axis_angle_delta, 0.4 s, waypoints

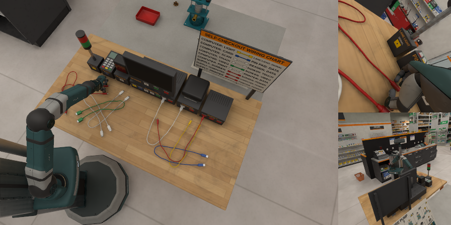R 288 601 849, 17 -3 -98, 14 99 0, 13, tips 17 27 106, 18 66 108, 6 44 75. Base. Camera 645 -74 2088, 3 35 -94, 100 -9 0

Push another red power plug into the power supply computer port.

position: -0.1 0.0 -0.7; rotation: 0.60 0.78 0.17 0.1; gripper: 1.3; thumb: 0.0 0.0 0.0; index: 0.0 0.0 0.0; middle: 0.0 0.0 0.0
base: 0.0 0.0 0.0
